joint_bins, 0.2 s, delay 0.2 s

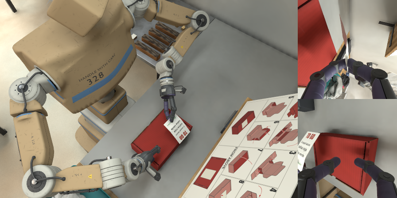R joints 82 36 -78 90 -66 11 -123, 449 -119 141, 5 59 -81, -3 -81 -59, 25, tips 0 -21 146, 0 21 146. L joints 68 42 -109 130 23 -43 -104, 411 39 175, 66 -68 -33, 43 -1 90, 0, tips 0 6 145, 0 -5 145. Torso joints 475. Base. Camera 584 -317 1070, -30 37 -88, 78 63 -1

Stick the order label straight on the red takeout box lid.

128 128 128 128 128 128 128 52 128 128 128 128 128 128 127 112 128 127 133 113 126 0 128 128 128 128 128 128 128 128 128 128
